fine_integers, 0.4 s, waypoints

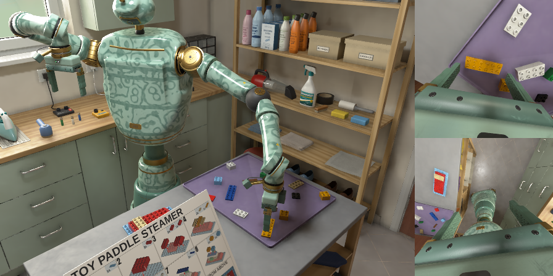R 403 -84 446, 0 0 -100, 0 -100 0, 110. L 363 640 55, 0 -1 -100, -100 -3 0, 102. Base. Camera 1313 773 838, -83 -31 -45, -35 94 -1
40283,-8396,44594,31405,5,-46,11000,36321,63960,5477,22463,-21876,177,10229,0,0,0

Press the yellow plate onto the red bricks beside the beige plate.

40265,-8386,44610,31414,8,-7,11000,36321,63960,4877,22495,-21892,191,10229,14,-8,-2
